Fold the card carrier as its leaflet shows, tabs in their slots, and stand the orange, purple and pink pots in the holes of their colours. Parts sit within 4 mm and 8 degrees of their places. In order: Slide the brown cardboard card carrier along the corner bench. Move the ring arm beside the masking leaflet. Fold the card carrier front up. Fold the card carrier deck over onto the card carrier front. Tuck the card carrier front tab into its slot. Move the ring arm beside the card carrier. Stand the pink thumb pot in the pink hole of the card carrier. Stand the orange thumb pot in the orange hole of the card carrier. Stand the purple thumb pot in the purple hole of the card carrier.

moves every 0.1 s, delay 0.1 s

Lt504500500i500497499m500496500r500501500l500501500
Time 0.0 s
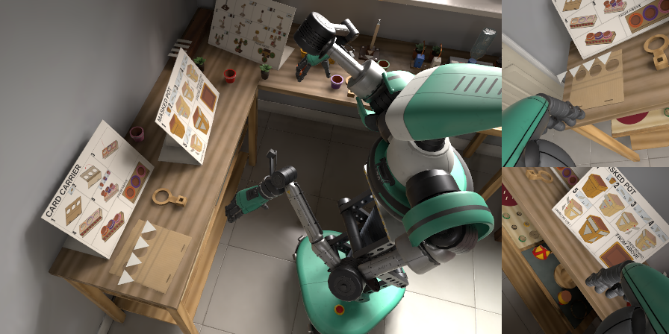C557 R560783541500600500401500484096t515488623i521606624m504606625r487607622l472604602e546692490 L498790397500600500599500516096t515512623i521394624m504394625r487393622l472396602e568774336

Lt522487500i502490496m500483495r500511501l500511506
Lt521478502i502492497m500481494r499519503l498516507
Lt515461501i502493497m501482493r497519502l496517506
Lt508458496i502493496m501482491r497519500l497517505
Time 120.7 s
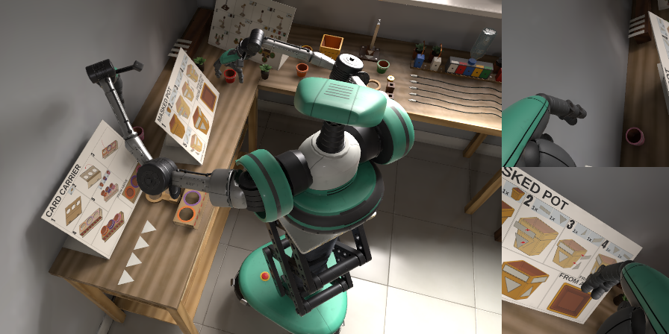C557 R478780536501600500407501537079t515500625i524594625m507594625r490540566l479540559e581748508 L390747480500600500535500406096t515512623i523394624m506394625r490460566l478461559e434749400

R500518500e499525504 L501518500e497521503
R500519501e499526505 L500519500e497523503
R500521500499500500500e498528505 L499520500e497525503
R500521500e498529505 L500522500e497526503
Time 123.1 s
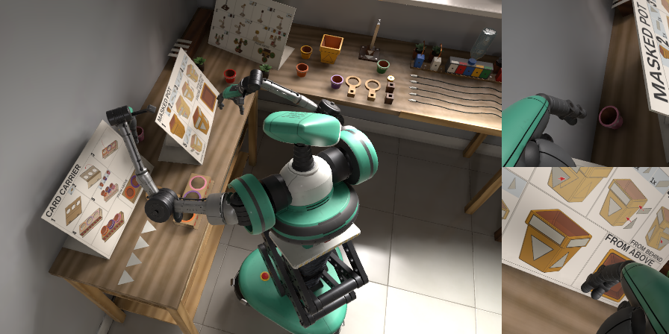C557 R478823536500600500407500537079t515500625i524594625m507594625r490540566l479540559e575813520 L390790480500600500535500406096t515512623i523394624m506394625r490460566l478461559e425804408

hold
hold
Le499498496
L501500500500500501500e497492487
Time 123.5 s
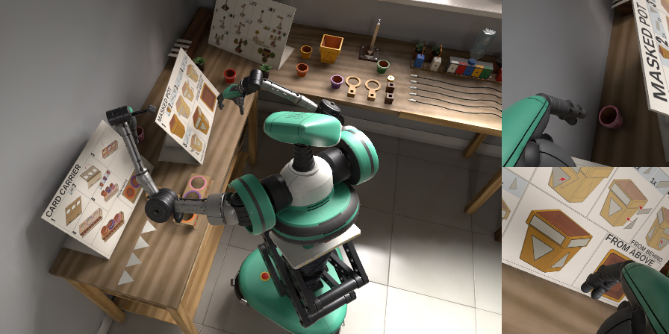C557 R478824536501600500407501537079t515500625i524594625m507594625r490540566l479540559e575813520 L390791480500600500534500406096t515512623i523394624m506394625r490460566l478461559e425804407

Le496486480
Le496483478
Le497483480
Le498484482
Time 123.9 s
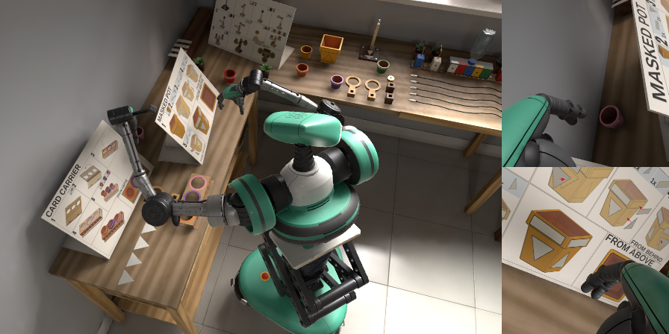C557 R478824536501600500407501537079t515500625i524594625m507594625r490540566l479540559e575813520 L390791480499600500535500406096t515512623i523394624m506394625r490460566l478461559e423797399

Le499484484
Le500485486
hold
hold
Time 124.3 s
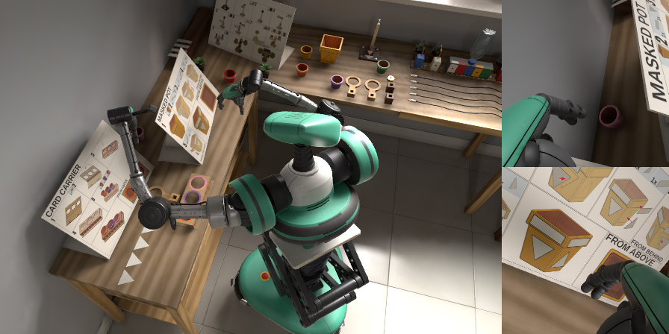C557 R478824536501600500407501537079t515500625i524594625m507594625r490540566l479540559e575813520 L390791480499600500535500406096t515512623i523394624m506394625r490460566l478461559e423791394

hold
hold
hold
L498506507500498500500t500497501i500504501m500502500
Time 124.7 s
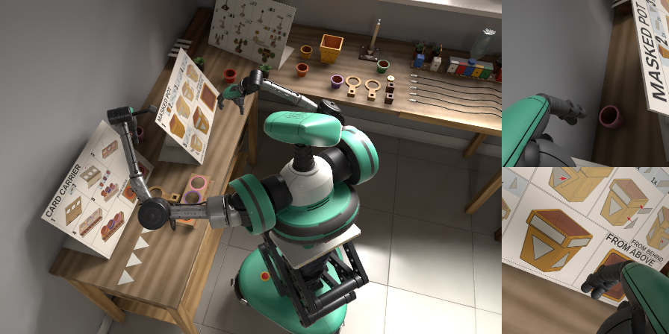C557 R478824536501600500407501537079t515500625i524594625m507594625r490540566l479540559e576813520 L390791480499600500535500406096t515512623i523394624m506394625r490460566l478461559e423792394

L495514517500496500500t500491501i500510501m500508500e500502508
L492522527500493500500t500487501i500513501m500513500
L490526533500491500500t500489500i500505500m500512500
L489529536500491500500t500496500i500504500m500505500
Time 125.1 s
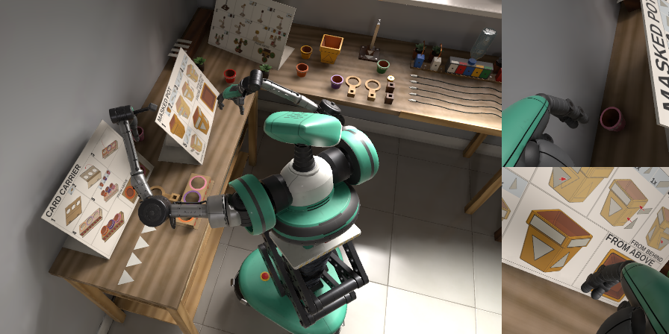C557 R478824536501600500407501537079t515500625i524594625m507594625r490540566l479540559e576813520 L388797488500600500542500409081t515501624i523406626m506404625r490460566l478461559e423793400

L489530536500492500500t500496500m500502500
L489529533500493500500t500499500m500501500
L490527529500494501500
L489526526500495501500
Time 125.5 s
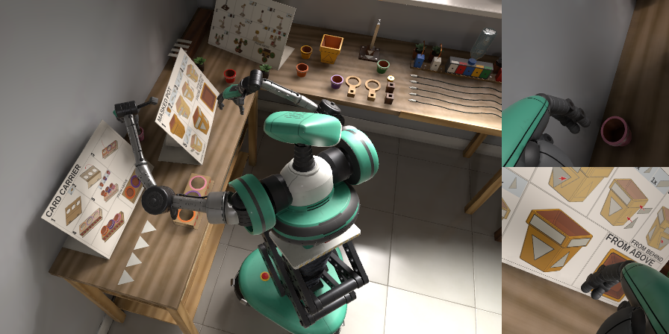C557 R478824536501600500407501537079t515500625i524594625m507594625r490540566l479540559e576813520 L382811503501600499552499415074t515497624i523409626m506408625r490460566l478461559e425796412

L489526525500496501500
L489526525501496501500
L490525524501497501500
L491521520500497501500
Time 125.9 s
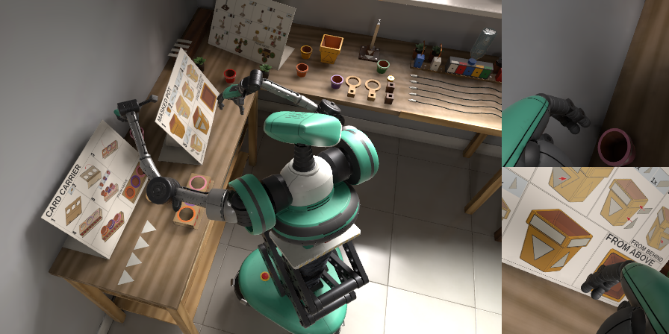C557 R478824536501600500407501537079t515500625i524594625m507594625r490540566l479540559e576813520 L378821512500600499557499418074t515497624i523409626m506408625r490460566l478461559e427799422

L493515515
L497508508
hold
hold
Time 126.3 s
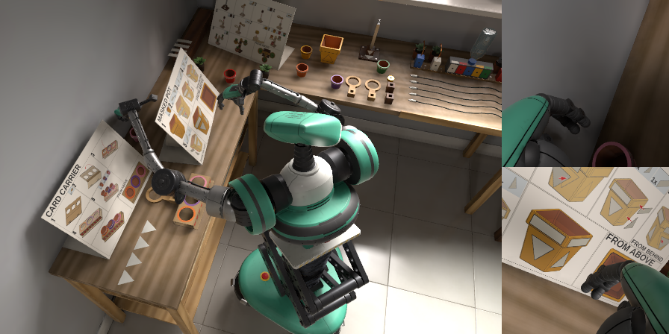C557 R478824536501600500407501537079t515500625i524594625m507594625r490540566l479540559e576813520 L375826518500600499558499419074t515497624i523409626m506408625r490460566l478461559e429799427

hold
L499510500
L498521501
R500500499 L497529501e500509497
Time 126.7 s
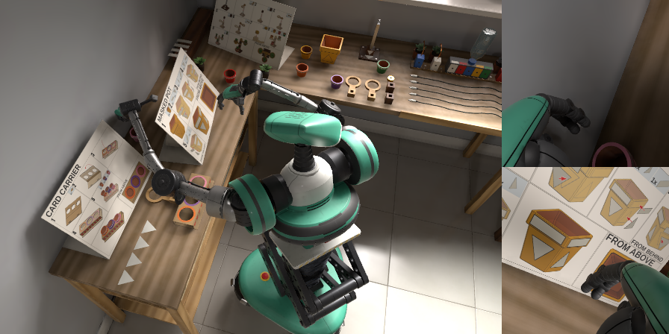C557 R478824536501600500407501537079t515500625i524594625m507594625r490540566l479540559e576813520 L375831518499600499558499419074t515497624i523409626m506408625r490460566l478461559e429801427

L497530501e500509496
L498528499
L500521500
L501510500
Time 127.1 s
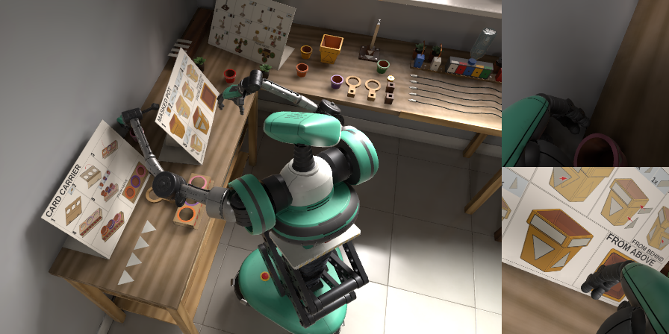C557 R478824536501600500407501537079t515500625i524594625m507594625r490540566l479540559e575813520 L374841518499600499558499419074t515497624i523409626m506408625r490460566l478461559e429804426

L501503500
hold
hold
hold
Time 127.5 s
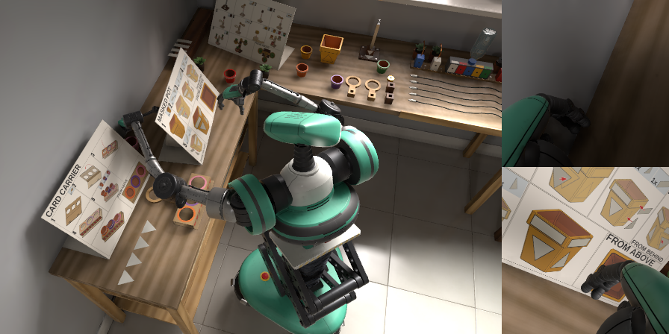C557 R478824535501600500407501537079t515500625i524594625m507594625r490540566l479540559e575813520 L374843518499600499558500419074t515498624i523409626m506408625r490460566l478461559e429805426

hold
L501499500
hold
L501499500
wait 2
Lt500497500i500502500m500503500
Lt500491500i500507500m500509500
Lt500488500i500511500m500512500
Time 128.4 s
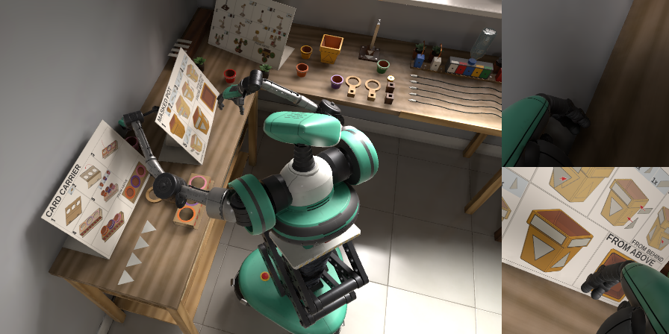C557 R478824535501600500407501537079t515500625i524594625m507594625r490540566l479540559e575813520 L374843518499600499558500419068t515494624i523412626m506412625r490460566l478461559e429805426

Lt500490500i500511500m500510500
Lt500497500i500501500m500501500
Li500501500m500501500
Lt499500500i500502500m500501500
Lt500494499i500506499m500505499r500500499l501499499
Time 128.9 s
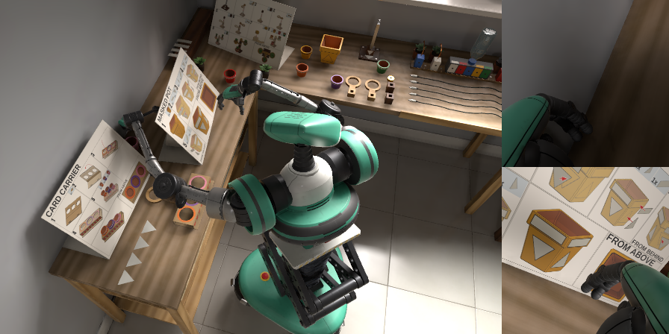C557 R478824535501600500407501537079t515500625i524594625m507594625r490540566l479540559e575813520 L374843518499600499558500419052t515486624i523419626m506420625r490460566l478461559e429805426

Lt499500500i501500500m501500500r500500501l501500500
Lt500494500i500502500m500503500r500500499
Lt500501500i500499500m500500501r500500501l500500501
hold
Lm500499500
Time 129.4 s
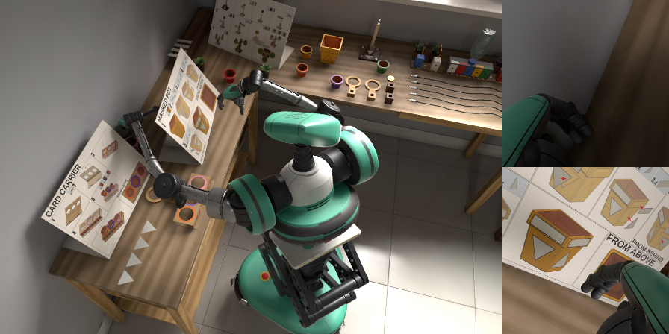C557 R478824535501600500407501537079t515500625i524594625m507594625r490540566l479540559e575813520 L374843518499600499558500419047t515484624i523422625m506423625r490460566l479461560e429805426

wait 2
L500489499t500506500i500495500m500494500
L500480497t500511500i500489500m500489500
L499478493499500501500t500512500i500488500m500488500
L497485487497500503500
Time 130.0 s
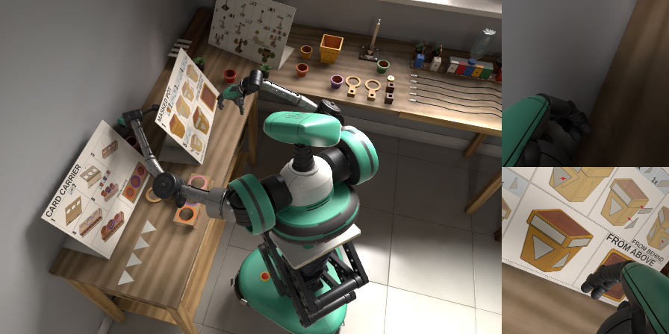C557 R478824536501600500407501537079t515500625i524594625m507594625r490540566l479540559e575813520 L374837518499600499558500419062t515492624i524414625m506414625r490460566l479461560e429803425

L494490479495499507500
L493494475494498509500
L493496476495497508500
L495497481496498506500
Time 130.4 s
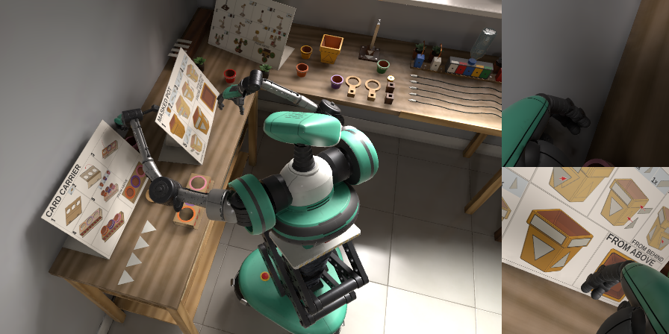C557 R478824535501600500407501537079t515500625i524594625m507594625r490540566l479540559e575813520 L371834509489599492560500420073t515497624i524409625m506409625r490460566l479461560e426802417

L497498489497499503500
hold
hold
hold
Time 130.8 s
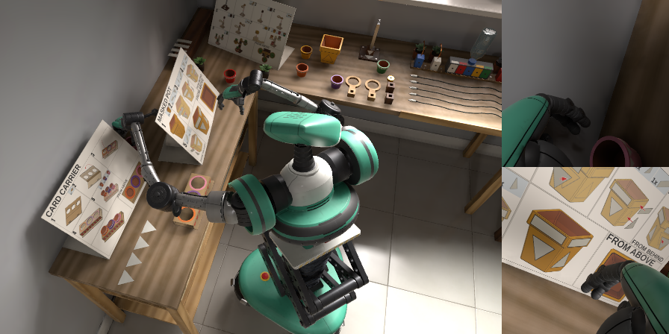C557 R478824535501600500407501537079t515500625i524594625m507594625r490540566l479540559e575813520 L370833504486598489561500421073t515497624i524409625m506409625r490460566l479461560e426802415

L501509500
L501519500
L501523500
L501519500
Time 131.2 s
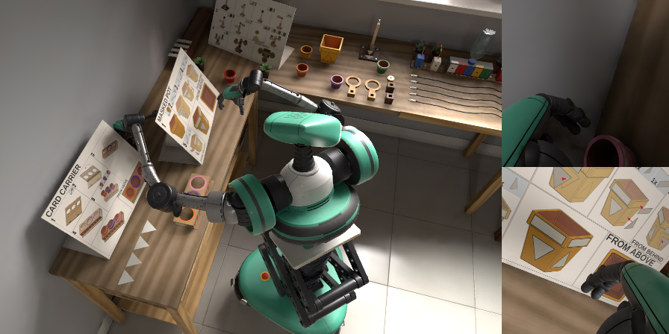C557 R478824535501600500407501537079t515500625i524594625m507594625r490540566l479540559e575813520 L370838505486598488561499421073t515497624i524409625m506409625r490460566l479461560e426804414

L501511500
hold
L501500500
hold
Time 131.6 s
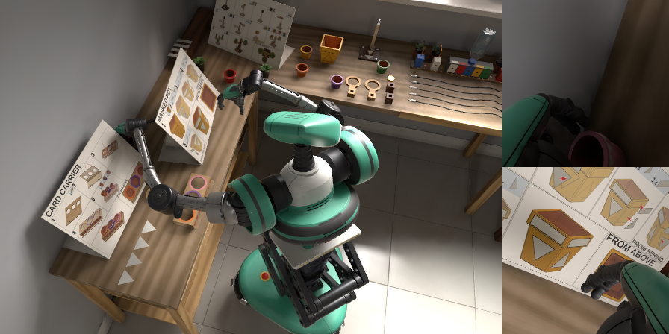C557 R478824535501600500407501537079t515500625i524594625m507594625r490540566l479540559e575813520 L371842505486598488561500421073t515497624i524409625m506409625r490460566l479461560e426805414

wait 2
Lt500492500i500506500m500506500
Lt500487500i500512500m500511500
Lt500493500i500512500m500512500
Lt500500501i500505500m500505500
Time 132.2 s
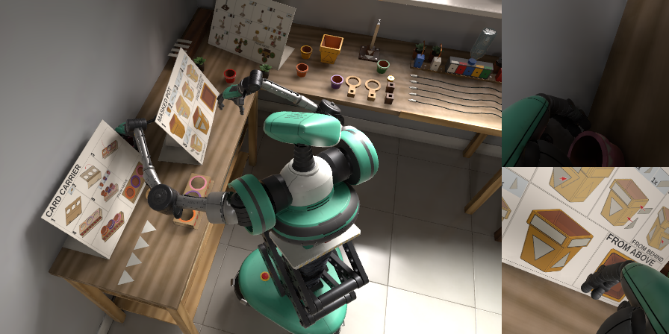C557 R478824535501600500407501537079t515500625i524594625m507594625r490540566l479540559e575813520 L371842505486598488561500421056t515489624i524418625m506417625r490460566l479461560e426806414

Lt500498500i500499500m500500499
Lt501489500i500501500m500501500r500500498l500500498
Lt501484498i500505499m500504499r500500497
Lt501485498i499507499m500507499l501500497
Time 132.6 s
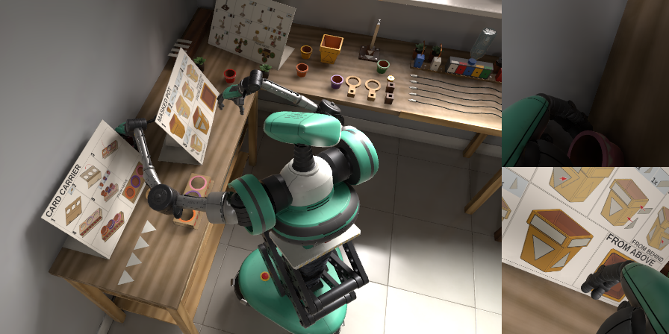C557 R478824535501600500407501537079t515500625i524594625m507594625r490540566l479540559e575813520 L371842505486598488561500421054t515487625i524419625m506418625r490459565l479461559e426806414

Lt501486498i499509499m500509498r500500497
Lr500500497l501499497
Lr500500497
Lt500485498m500508499r500500497l500500498
Lr500500497l500500498
